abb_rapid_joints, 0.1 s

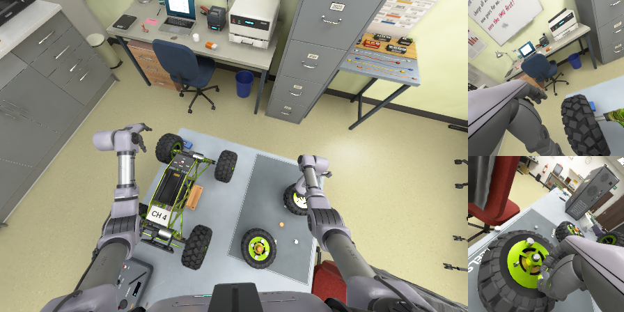R joints 20 14 47 23 -104 -165, 338 -389 857, 0 -1 -100, -90 44 0, 10, tips 15 33 124, 22 59 125, 5 57 125, -11 40 63, -27 38 57. L joints 21 22 82 23 -67 -3, 593 424 1073, 0 0 -100, -100 0 0, 96, tips 15 12 123, 26 -105 124, 5 -106 125, -16 -106 122, -40 -102 103. Torso joints 686. Base. Camera 216 -2 1773, 36 -1 -93, -4 -100 0
T_ROB_R: MoveAbsJ [20.2,13.7,46.6,23.3,-103.7,-164.8], vmax, fine, tool0;
T_ROB_R: g_MoveTo 9.7;
T_ROB_R: Set_thumb [15.4,33.4,123.8];
T_ROB_R: Set_index [21.5,59.0,125.1];
T_ROB_R: Set_middle [5.0,57.4,124.8];
T_ROB_R: Set_ring [-11.4,40.3,63.1];
T_ROB_R: Set_little [-27.1,37.7,56.9];
T_ROB_L: MoveAbsJ [21.5,21.7,82.2,22.7,-67.2,-3.1], vmax, fine, tool0;
T_ROB_L: g_MoveTo 96.0;
T_ROB_L: Set_thumb [15.0,12.0,123.1];
T_ROB_L: Set_index [25.9,-105.4,124.4];
T_ROB_L: Set_middle [5.0,-106.2,125.3];
T_ROB_L: Set_ring [-16.1,-106.3,121.7];
T_ROB_L: Set_little [-39.7,-102.0,103.2];
Set_torso [685.6];
Set_base [0.0,0.0,0.0];

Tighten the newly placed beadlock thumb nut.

T_ROB_R: MoveAbsJ [17.1,18.8,51.0,40.4,-100.5,-144.7], vmax, fine, tool0;
T_ROB_R: g_MoveTo 0.0;
T_ROB_R: Set_thumb [17.1,54.8,115.3];
T_ROB_R: Set_index [20.5,45.0,120.1];
T_ROB_R: Set_middle [5.0,45.4,118.8];
T_ROB_R: Set_ring [-11.4,40.3,60.8];
T_ROB_R: Set_little [-27.1,37.7,54.9];
T_ROB_L: MoveAbsJ [21.4,21.7,82.3,22.7,-67.3,-3.1], vmax, fine, tool0;
Set_base [0.1,-0.1,0.0];
